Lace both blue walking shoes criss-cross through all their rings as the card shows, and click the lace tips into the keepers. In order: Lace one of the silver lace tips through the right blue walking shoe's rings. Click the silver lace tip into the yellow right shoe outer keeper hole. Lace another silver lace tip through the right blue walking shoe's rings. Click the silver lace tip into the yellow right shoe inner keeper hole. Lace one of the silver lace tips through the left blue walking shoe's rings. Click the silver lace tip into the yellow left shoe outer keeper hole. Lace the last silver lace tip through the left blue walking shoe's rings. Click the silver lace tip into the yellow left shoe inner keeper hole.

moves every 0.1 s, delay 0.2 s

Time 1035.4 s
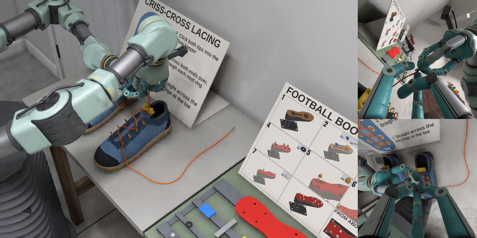C544 R474687479486592538502538408000t500490647i505503645m495503644e433649410 L473691483568492427493400505023t500472602i514493647m486493647e391684581

Rt500504499i496498499m503499500
Rt500506498i494496498m504499499
Rt500509496i492495496m506498497
Rt500511494i490493493m507496495
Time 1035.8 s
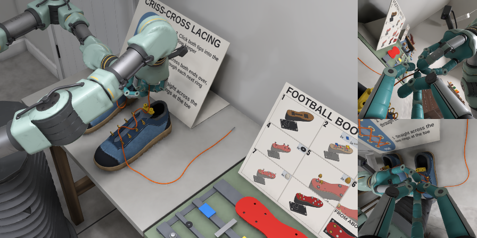C544 R475687479486592538502538408000t500489648i506504646m495503646e433649410 L473691483568492427493400505022t500472603i512493647m488493647e391684581

Rt500512493i490492492m509495494
hold
hold
Rt500502499i498497498m502498499 L495500503501500499500
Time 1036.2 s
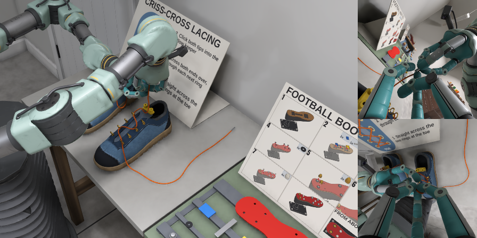C544 R475687479486592538502538408000t500491647i505504645m495504645e433649410 L473691483568492427493400505022t500472603i512493647m488493647e391684581

Rt500504498i497495496m503496497 L490501508502500498500t500500499
Rt500506497i495494495m504495496 L484503514506501496500
Rt500508496i493492494m505495495 L480503518510502493500t500500499
Rt500510495i491492494m506494495 L479502519516503490500
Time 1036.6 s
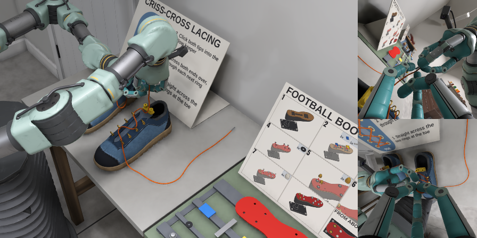C544 R475687479486592538502538408000t500489648i506504645m495503645e433649410 L472691485568492427492400504022t500472602i512493647m488493647e389684582

Rt500512494i489491493m507494495 L480500518520503487500t500500501
L482498516523504486500
R498499500500501500500 L483497514524504485500
R495498504499506500500t500503499i498499499m502500500e501502505 L484498513524504485500e480521509
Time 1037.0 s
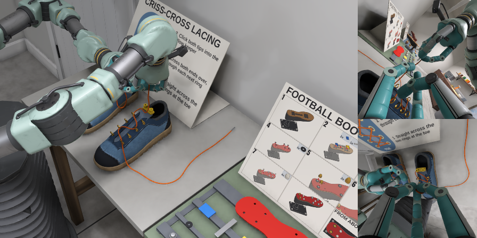C544 R474687479486592538502538408000t500490647i505503644m495503644e433649410 L466693491565496424482402490022t500472602i512493647m488493647e381685587

R492498509498512501500t500505498i497499499m503499500e499498504 L484499513524504485500e481527507
R488497515497519501500t500507497i496498498m505499499e498496504 L486500514524504485500t500500499e483523505
R486497518496524501500t500510496i494496497m507497498 L486500513524504484500t500500498
R484497520495527501500t500512494i493494495m508496496 L487500511524504484500
